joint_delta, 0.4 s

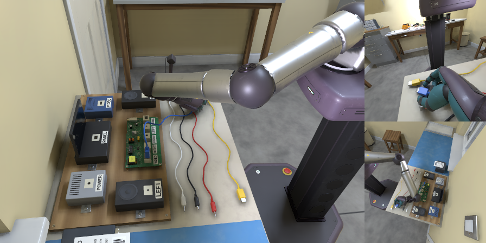R joints -31 102 -68 69 -134 -96 5, 433 -138 13, -26 -66 -70, -93 37 0, 16, tips 16 25 125, 16 68 126, 6 43 74, -10 40 66, -21 39 59. Torso joints 709. Base. Camera 545 690 656, -5 -74 -68, -100 4 3

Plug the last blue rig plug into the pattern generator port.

R499499501497501497503489t499508500i500493500m500500500r500500500l500500500 B500500500
